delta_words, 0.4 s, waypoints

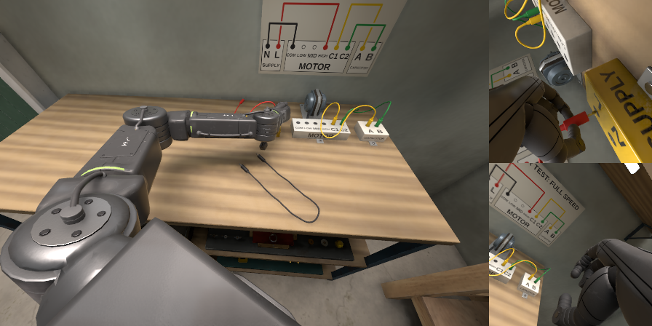R 348 107 212, 11 92 37, 27 -39 88, 13, tips 14 21 90, 14 58 91, 5 37 62, -8 34 55, -18 33 50. L 108 384 561, -24 39 89, -97 0 -26, 1, tips 15 -29 90, 15 -48 91, 6 -38 53, -9 -36 47, -19 -35 42. Base. Head 32 50. Camera 450, 0 77 64, 100 0 0

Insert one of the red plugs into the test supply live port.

R right 0 tipaway 0t500500500i500500500m500500500r500500500l500500500 L down 2 close 1t503482490i504517489m500500500r500500500l501501500 B500500500
